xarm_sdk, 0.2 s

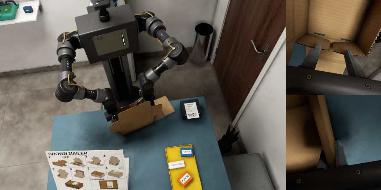R 498 -116 23, 18 2 -98, 13 -99 1, 10. L 484 116 86, 0 0 -100, -99 -12 0, 52. Base. Camera 1265 -56 1489, -53 10 -84, 29 95 -7
right.set_servo_cartesian([497.8, -116.3, 23.3, 179.6, -10.3, 7.5])
right.set_gripper_position(74)
left.set_servo_cartesian([484.4, 116.4, 86.4, -180.0, 0.0, -83.1])
left.set_gripper_position(404)
base.move(0.0, 0.0, 0.0)

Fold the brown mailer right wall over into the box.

right.set_servo_cartesian([499.0, -114.2, 17.5, 179.7, -10.2, 7.4])
right.set_gripper_position(65)
left.set_servo_cartesian([483.6, 116.4, 76.3, -180.3, -0.3, -83.2])
left.set_gripper_position(419)
